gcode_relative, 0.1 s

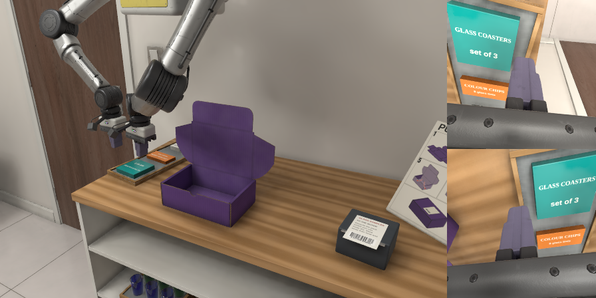R -85 105 115, -1 5 -100, -24 97 5, 0. L -117 238 116, 1 -5 -100, -24 97 -5, 0. Base. Camera -587 -917 581, 60 70 -38, 76 -65 -1

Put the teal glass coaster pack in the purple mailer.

T1 G91 G1 X4.8 Y2.4 Z-15.5
T2 G91 G1 X5.1 Y2.8 Z-15.9 A0.0 B0.0 C-0.2 S0.0
